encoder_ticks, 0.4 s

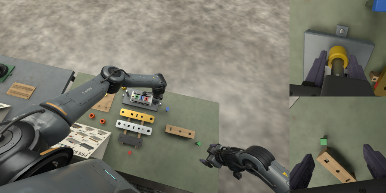R joints 85 59 -120 117 -59 -17 65, 350 -300 212, 0 0 -100, -98 18 0, 94. L joints 61 12 -104 50 -57 -10 59, 510 132 59, 0 0 -100, -94 -35 0, 43. Torso joints 611. Base. Camera 206 31 938, 30 20 -93, 56 -83 0
3017,2714,678,3382,1373,1850,2785,94,2741,2184,866,2618,1401,1939,2721,43,611,0,0,2048

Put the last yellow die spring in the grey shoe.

3017,2713,678,3382,1373,1850,2785,94,2771,2226,891,2711,1357,1914,2760,43,611,0,0,2048
